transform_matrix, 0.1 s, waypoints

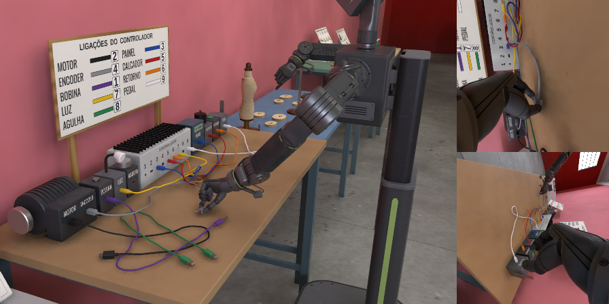R 450 -368 224, 58 5 -81, -9 100 0, 14, tips 12 21 104, 13 58 105, 6 36 62, -8 34 55, -18 33 50. L 415 486 12, 37 60 -71, -86 51 -3, 2, tips 12 -28 104, 13 -48 105, 6 -37 54, -8 -35 48, -18 -34 44. Base. Camera -143 1684 652, 35 -88 -33, -92 -38 2
right matrix: -0.811 -0.091 0.578 0.450 -0.076 0.996 0.050 -0.368 -0.580 -0.003 -0.815 0.224; gripper: 0.014; thumb: 0.012 0.021 0.104; index: 0.013 0.058 0.105; middle: 0.006 0.036 0.062; ring: -0.008 0.034 0.055; little: -0.018 0.033 0.050
left matrix: -0.342 -0.862 0.374 0.415 -0.622 0.506 0.598 0.486 -0.705 -0.028 -0.709 0.012; gripper: 0.002; thumb: 0.012 -0.028 0.104; index: 0.013 -0.048 0.105; middle: 0.006 -0.037 0.054; ring: -0.008 -0.035 0.048; little: -0.018 -0.034 0.044
base: 0.000 0.000 0.000

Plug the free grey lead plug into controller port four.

right matrix: -0.814 -0.085 0.575 0.451 -0.070 0.996 0.048 -0.369 -0.577 -0.001 -0.817 0.224; thumb: 0.013 0.021 0.104; index: 0.012 0.057 0.105; ring: -0.008 0.033 0.055; little: -0.018 0.033 0.049
left matrix: -0.339 -0.867 0.365 0.415 -0.627 0.498 0.599 0.487 -0.701 -0.026 -0.712 0.012; gripper: 0.000; thumb: 0.013 -0.034 0.102; index: 0.014 -0.041 0.102; ring: -0.008 -0.034 0.049; little: -0.017 -0.034 0.044
base: 0.000 -0.001 0.000
